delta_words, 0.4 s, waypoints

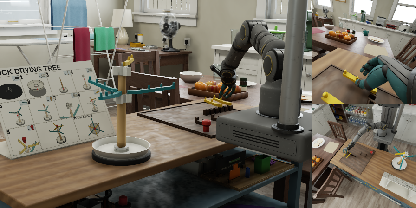R 321 426 2169, -35 84 42, 76 0 65, 22, tips 13 22 104, 18 56 105, 3 57 105. Base. Camera 495, 0 21 98, 100 -2 0

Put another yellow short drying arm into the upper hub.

R left 1 down 20 near 1 tipaway 0 close 15t501507498i499495499m500496499 B500500500
